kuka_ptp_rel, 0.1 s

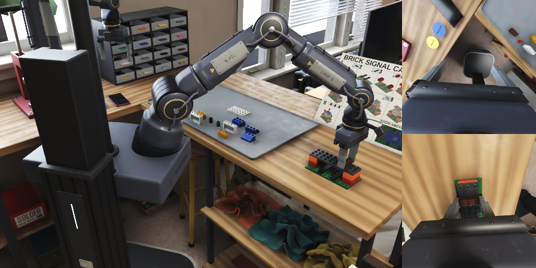R joints 58 40 -34 68 21 58 35, 181 -726 69, 0 0 -100, -82 57 0, 46. L joints -20 17 -9 98 -18 71 19, 433 186 268, 0 0 -100, 0 -100 0, 110. Torso joints 528. Base. Camera -863 -586 700, 84 27 -48, 29 -96 -3

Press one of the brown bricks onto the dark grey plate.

R: GRIP(60.3)
L: PTP_REL {A1 0.02, A2 -0.01, A3 -0.01, A4 0.05, A5 0.00, A6 -0.06, A7 -0.02}
